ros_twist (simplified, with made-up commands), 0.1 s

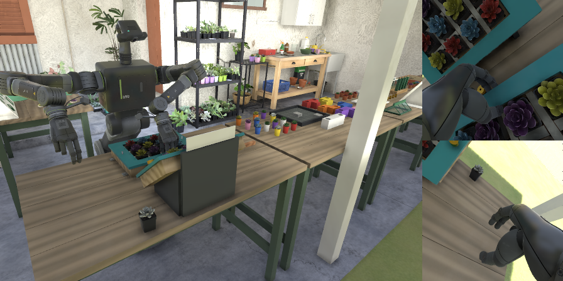R 550 -420 162, 0 0 -100, 100 0 0, 57, tips 15 11 125, 24 82 125, 6 83 126, -10 40 66, -21 39 60. L 543 -51 59, -8 -1 -100, -100 1 8, 33, tips 15 -22 125, 24 -69 125, 6 -69 124, -10 -43 55, -22 -42 51. Base. Camera 1520 -559 627, -72 56 -41, 61 80 3

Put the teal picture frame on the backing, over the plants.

right_twist: {linear: {x: 0.000, y: 0.000, z: 0.000}, angular: {x: 0.00, y: 0.00, z: 0.00}}
right_gripper: {position: 0.057}
right_thumb: {thumb_x: 0.000, thumb_y: 0.000, thumb_z: 0.000}
right_index: {index_x: 0.000, index_y: 0.000, index_z: 0.000}
right_middle: {middle_x: 0.000, middle_y: 0.000, middle_z: 0.000}
right_ring: {ring_x: 0.000, ring_y: 0.000, ring_z: 0.000}
right_little: {little_x: 0.000, little_y: 0.000, little_z: 0.000}
left_twist: {linear: {x: 0.000, y: 0.000, z: 0.000}, angular: {x: 0.00, y: 0.00, z: 0.00}}
left_gripper: {position: 0.019}
left_thumb: {thumb_x: -0.020, thumb_y: 0.210, thumb_z: 0.050}
left_index: {index_x: 0.010, index_y: -0.090, index_z: 0.020}
left_middle: {middle_x: 0.000, middle_y: -0.070, middle_z: 0.020}
left_ring: {ring_x: 0.000, ring_y: 0.000, ring_z: 0.000}
left_little: {little_x: 0.000, little_y: 0.000, little_z: 0.000}
cmd_vel: {linear: {x: 0.000, y: 0.000}, angular: {z: 0.00}}
